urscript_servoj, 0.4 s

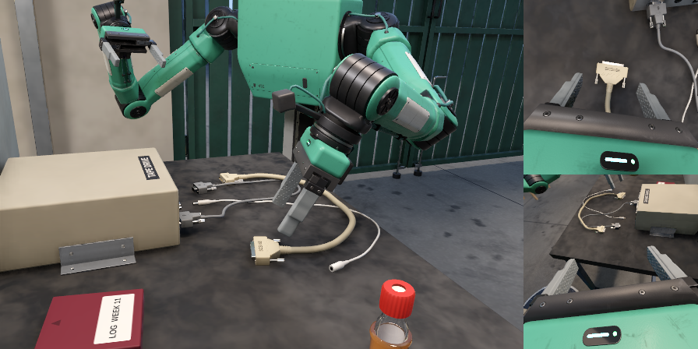R joints 29 43 -2 125 -87 81 -23, 512 -209 223, 34 82 -46, 93 -35 7, 110. L joints 64 32 -34 59 -112 90 -46, 795 339 75, 25 -39 -89, -84 -54 0, 86. Torso joints 531. Camera 1327 588 351, -82 -45 -35, -49 87 4
servoj([0.5145, 0.7424, -0.0268, 2.1883, -1.5159, 1.4078, -0.3984]) # right
rq_move(0) # right
servoj([1.1156, 0.5633, -0.6001, 1.0253, -1.9489, 1.5715, -0.8021]) # left
rq_move(56) # left
set_torso([0.531])

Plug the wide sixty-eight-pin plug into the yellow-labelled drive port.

servoj([1.0931, 0.5410, -0.6195, 1.0058, -1.9659, 1.5283, -0.7983]) # left
